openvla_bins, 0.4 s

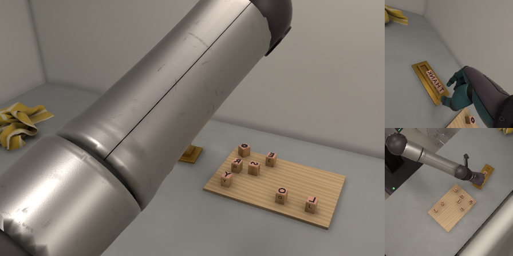R -11 -6 987, -13 86 48, -15 -50 85, 16, tips 16 25 124, 15 69 126, 7 44 74, -10 40 66, -21 39 59. Base. Camera 589, -2 -87 -50

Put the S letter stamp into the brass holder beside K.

182 144 101 140 69 59 44 128 128 128 128 128 128 128 128 128 128 128 128 128 128 128 128 128 128
